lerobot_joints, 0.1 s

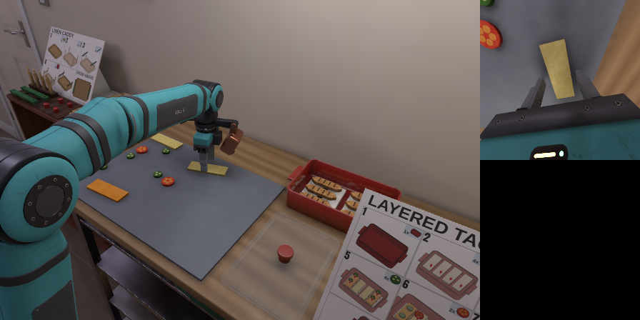R joints -34 6 97 0 77 82, 602 365 39, 0 0 -100, 74 67 0, 60. Camera 208 -360 620, 48 67 -57, 82 -56 3
{"j1.pos": -34.0, "j2.pos": 5.9, "j3.pos": 97.3, "j4.pos": -0.2, "j5.pos": 76.8, "j6.pos": 81.7, "grip.pos": 54}

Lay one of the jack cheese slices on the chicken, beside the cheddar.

{"j1.pos": -34.0, "j2.pos": 6.1, "j3.pos": 98.9, "j4.pos": -0.2, "j5.pos": 74.9, "j6.pos": 81.7, "grip.pos": 54}
